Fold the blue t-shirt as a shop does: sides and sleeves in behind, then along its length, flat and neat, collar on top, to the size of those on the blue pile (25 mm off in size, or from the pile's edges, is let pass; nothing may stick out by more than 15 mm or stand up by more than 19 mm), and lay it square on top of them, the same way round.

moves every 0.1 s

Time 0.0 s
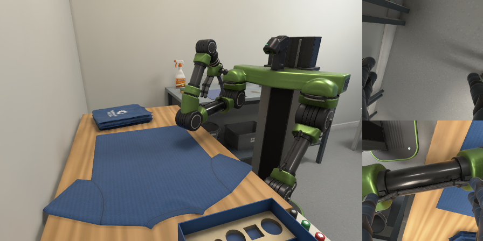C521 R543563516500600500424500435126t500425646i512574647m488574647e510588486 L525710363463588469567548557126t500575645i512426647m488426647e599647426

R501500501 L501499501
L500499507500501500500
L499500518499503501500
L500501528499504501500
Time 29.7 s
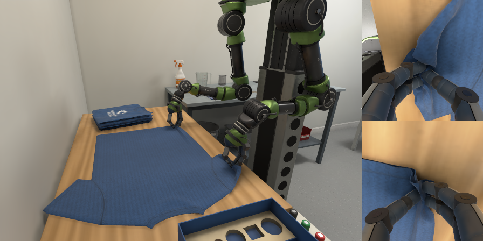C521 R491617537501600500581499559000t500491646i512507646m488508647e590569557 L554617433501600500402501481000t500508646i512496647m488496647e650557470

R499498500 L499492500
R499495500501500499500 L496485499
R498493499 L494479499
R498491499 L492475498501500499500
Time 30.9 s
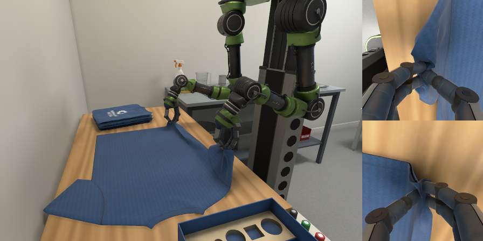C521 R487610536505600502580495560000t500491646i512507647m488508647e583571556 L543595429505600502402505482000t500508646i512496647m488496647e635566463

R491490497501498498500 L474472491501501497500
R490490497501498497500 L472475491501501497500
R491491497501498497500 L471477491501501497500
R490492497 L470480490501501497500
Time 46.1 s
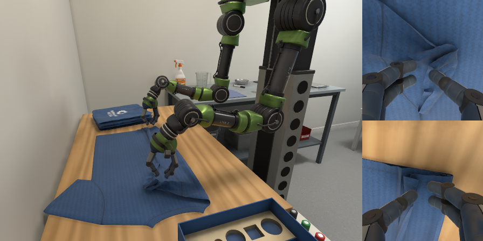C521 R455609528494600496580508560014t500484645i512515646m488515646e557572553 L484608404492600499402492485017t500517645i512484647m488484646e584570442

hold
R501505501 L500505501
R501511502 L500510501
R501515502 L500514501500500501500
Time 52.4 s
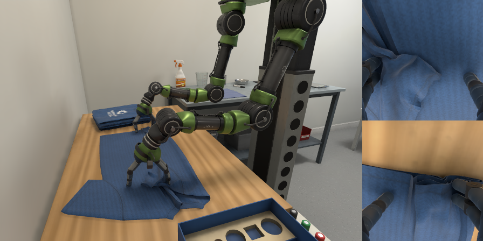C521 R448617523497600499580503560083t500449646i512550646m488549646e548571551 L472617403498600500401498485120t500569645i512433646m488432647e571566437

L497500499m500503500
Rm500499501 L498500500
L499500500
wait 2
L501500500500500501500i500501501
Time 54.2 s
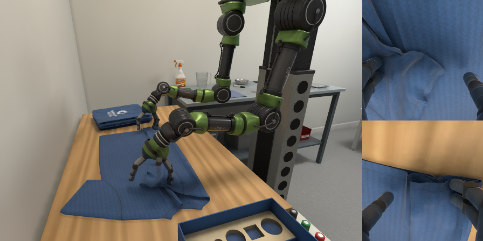C521 R451614525484598489578520559081t500449646i512546647m488548647e559572553 L475614404483598497403482485118t500569645i512434647m488434647e581569441

R510502505i500504500m500504500 L512501503i500498499
R510502505i500504500 L511501502i500497500m500498500
R510502505499500500500i500505500 L512501502i500498500
R510502505 L512501502i500498500
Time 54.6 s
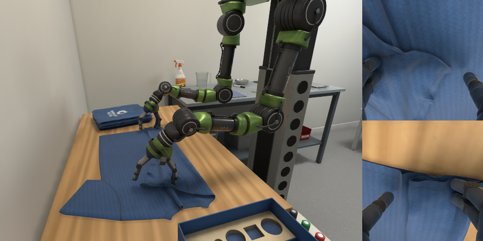C521 R454614526484598489578520559082t500449646i512548647m488549647e562572554 L478614404482598497403482485120t500569645i512432647m488432647e584570442

R510502505i500505500m500503500 L512501503m500499500
R510502505m500503500 L512501503
R510502504 L511501503
R509502504m500504500 L511501502
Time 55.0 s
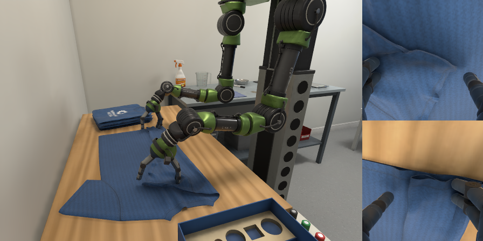C521 R456614528484598488578520559083t500449646i512549647m488549647e564572554 L481614405482598497403482485120t500569645i512432647m488432647e587571443

R508502504i500504499 L510501502i500500499
R508502504i500504499 L510501502
R507502503 L509501502
R507502503 L508501502i500500501
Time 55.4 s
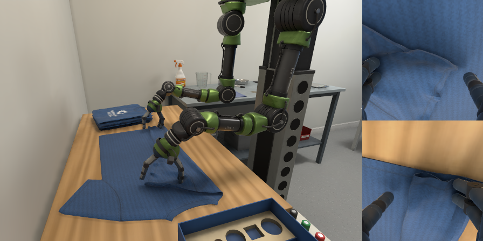C521 R458614528484598488578520559084t500449646i512551646m488550647e566572554 L484614406482598497403482485120t500569645i512432646m488432647e589571444

Li500500501m500499500
Lm500499500
Lm500499500
Ri500501501m500502500 Lm500500499
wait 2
R501497501 L501494500m500499500
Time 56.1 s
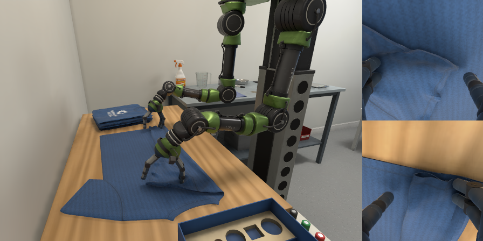C521 R459614529484598488578520559084t500449646i512551647m488550647e567572554 L484614406483598497403482485119t500569645i512433647m488433646e590571444

R501491501 L501488500
R500484501i500501501 L500479500
R500478501500499500500 L500474499
R498473501501499500500i500498500m500499500 L499468499500501500500
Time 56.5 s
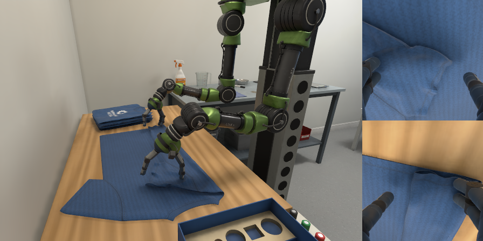C521 R459610529484598488578520559086t500449646i512552647m488551647e567572554 L484608406482598497403482485120t500569645i512432647m488432646e590571444

R497471501m500498500 L499466498
R494469502502499499500i500498499 L497463497499501499500
R492469502502499498500 L496462496499502499500
R489467503502498498500 L494460495499502498500
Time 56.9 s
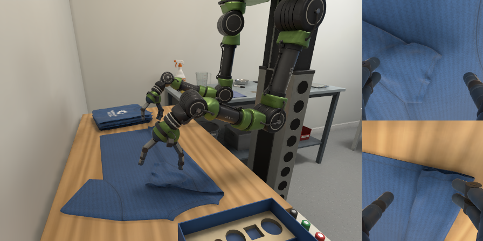C521 R457601529485598490578518560084t500449646i512549647m488550647e563572554 L483597405483598497402483486120t500569645i512432647m488432646e586571443

R487467504503498498500 L492459494
R484467505503498498500 L491460492499502498500
R482468505503498498500 L490460491499503499500
R479470505503498497500 L489461490499503499500
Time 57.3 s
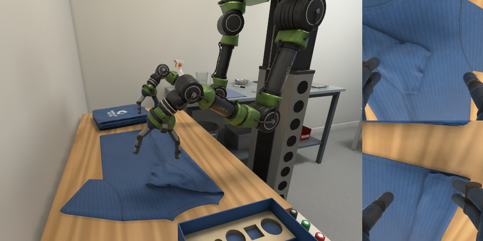C521 R452591531487599493577514562084t500449646i512549646m488550647e553571553 L480585402484599496402484489120t500569645i512432647m488432646e579569439

R477471506503498497500 L487463489499503499500
R475473507503498498500 L486465488499502498500
R474474507503498498500 L485467487499502498500
R473477508 L485469487
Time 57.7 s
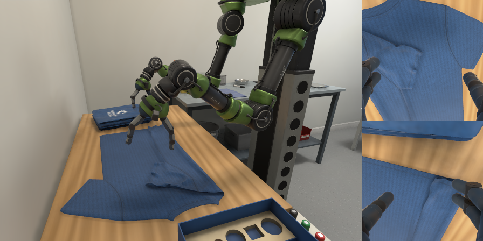C521 R444583533490599495576510565084t500449646i512549646m488550647e541569552 L476575399486599496401486492120t500569645i512432647m488432646e570565435

R473479508502499499500 L486472487500502499500
R474482508 L486475488
R476484507 L487478488
R479486506501500499500 L488481490
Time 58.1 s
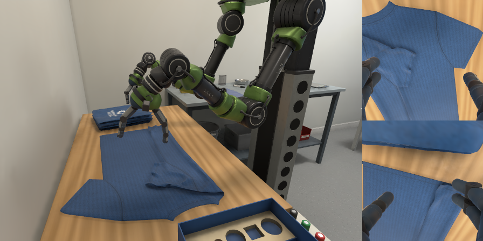C521 R436577535491600497575509565084t500449646i512549646m488550647e531565552 L471567395487599496401487493120t500569645i512432647m488432646e562561430

R482489505 L490484491
R487492504 L494490494
hold
hold
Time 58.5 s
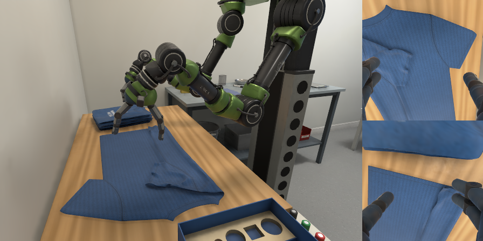C521 R431575536492600497576508565084t500449646i512549646m488550647e525563552 L469564393487599496401487493120t500569645i512432647m488432646e559558428

hold
L501499500
R501499500
B501500500
B507502500
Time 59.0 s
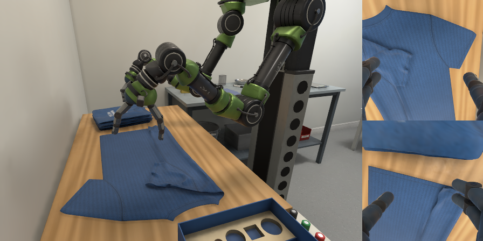C521 R431575536492600497576508565084t500449646i512549646m488550647e525563552 L469564393487599496401487493120t500569645i512432647m488432646e558558428

B518507499
B530512498
B540515498
B546517498
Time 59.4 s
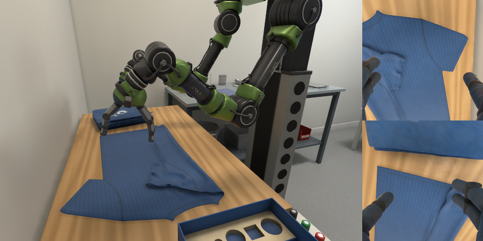C521 R423575530492600497576508565084t500449646i512549646m488550647e516563545 L460564386487599496401486494120t500569645i512432647m488432646e549558421

B547517498
B543516497
B535513498
B524509498
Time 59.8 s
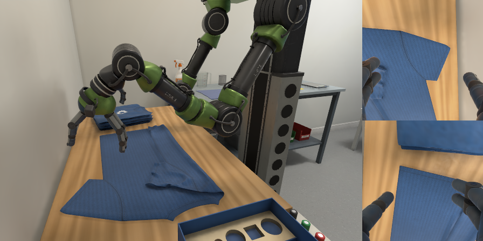C521 R407576518492600498576507564084t500449646i512549646m488550647e502563534 L443565374487599496401487494120t500569645i512432647m488432646e534558409

B511504500
hold
hold
hold
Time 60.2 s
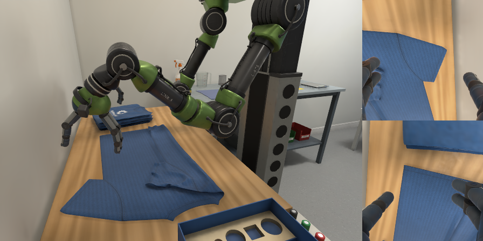C521 R406575517492600497576508564084t500449646i512549646m488550647e500563532 L442564373487599496401486494120t500569645i512432647m488432646e532559407

hold
hold
hold
hold
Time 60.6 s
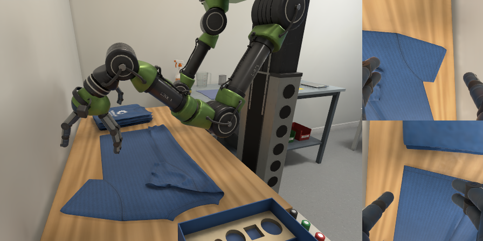C521 R405576517492600498576508564084t500449646i512549646m488550647e499563532 L441564373487599496401487494120t500569645i512432647m488432646e532558407

hold
hold
hold
hold
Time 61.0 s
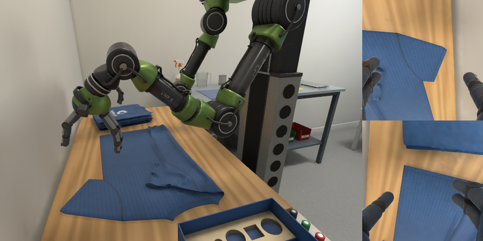C521 R406575517492600497576508564084t500449646i512549646m488550647e499563532 L442564373487599496401487494120t500569645i512432647m488432646e532558407

R500501499t500503500i500496500m500497500 L499502500t500497500i500503500m500504500
R499503498t500511500i500488500m500489500 L497505501t500488500i500511500m500513500
R499505497t500511500i500488500m500488500 L495508501t500488500i500511500m500513500
R498507496t500511500i500488500m500488500 L494511502t500489500i500511500m500512500
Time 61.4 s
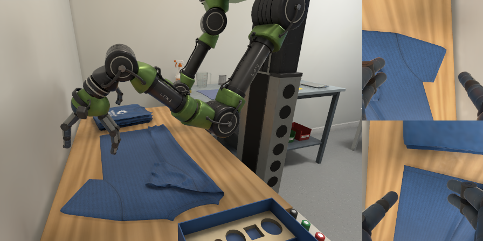C521 R405576516492600497576508564071t500455646i512543647m488544647e499563532 L441565373487599496401487494105t500562646i512439647m488440646e532558407

R497508495t500512500i500488500m500488500 L492513501t500489500i500511500m500513500
R496509494t500512500i500488500m500488500 L491514502t500488500i500511500m500513500
R496510494500501500500t500512500i500489500m500488500 L490516502500500499500t500489500i500511500m500513500
R496511494500501499500t500506498i500495499m500495499 L490516502t500489500i500511500m500512500
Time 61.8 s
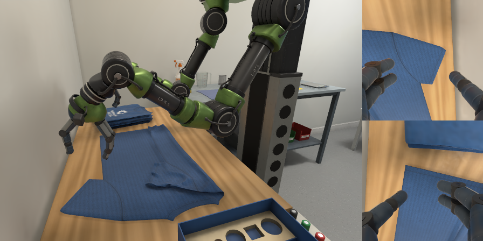C521 R404579515492600498576508564040t500471646i512527647m488528647e500563531 L438570373487599496401487494074t500546646i512454647m488457646e531558408

R496512494t500503500i500498500m500497500 L489518502500499499500t500488500i500512500m500512500
R496513493500501499500t500506498i500496499m500496499 L489519501501499499500t500488500i500512500m500512500
R495514493501502499500t500512497i500491498m500491498 L488520501501499498500t500488500i500512500m500512500
R495514493t500502500i500498500m500498500 L488521501501499498500t500489500i500512500m500505500
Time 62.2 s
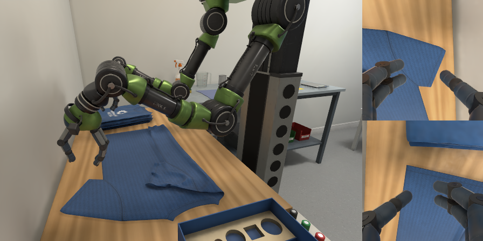C521 R402583513493600498577506563026t500479644i512522646m488522646e499563530 L434576374489599497401489493046t500532646i512467647m488471646e530558408

R495515493501502499500t500497502i500502501m500501501 L488521502500499498500t500494500i500506500m500505500
R495515494500502499500t500494502 L488522502500499498500t500496499i500506499m500503500
R496516494500503499500 L488522502501499498500t500496499i500503499m500503500
R496516494500503499500m500501500 L488523502501499498500t500499500i500503500
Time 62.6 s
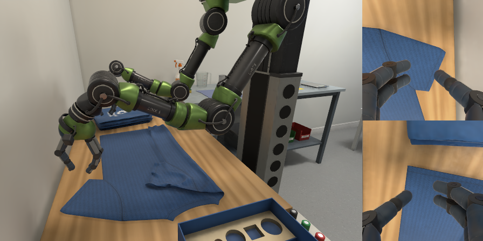C521 R401588511495600499579505561030t500476645i512523646m488523647e499562529 L430583374492600497401492492032t500525645i512475646m488476646e528556408

R496517494501503498500 L488523501501499497500t500497500i500502500m500502500
R496518494 L489523501501499497500t500501500i500501500m500501500
R496518495501502498500 L489523501501499497500t500501500
R497518495500502498500 L489523501501499497500m500499500
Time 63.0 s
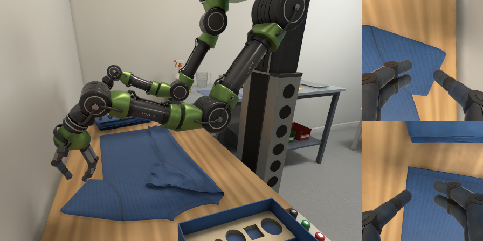C521 R399594509497600500581503559031t500475645i512523646m488523647e498562529 L426590374495600499401495491030t500524645i512477646m488477646e525554408

R497517496500503498500 L489522501500498498500
R498517496 L490522502500498498500
R498518496501502499500 L491522502500499498500
R498517497501502499500 L491521501501499498500
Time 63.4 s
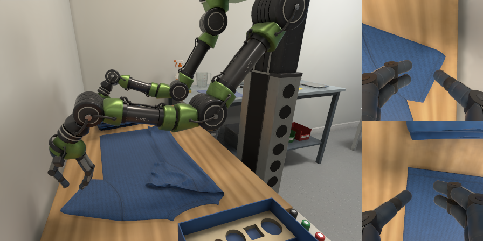C521 R398599507499600500582501557031t500475645i512523646m488523647e497562528 L422597375498600499401498489031t500525645i512477646m488476646e522552408

R498517497501502499500 L492521501
R498516497500502499500 L492520501501499498500
R498516497 L493518501
R499515498500501499500 L494517501
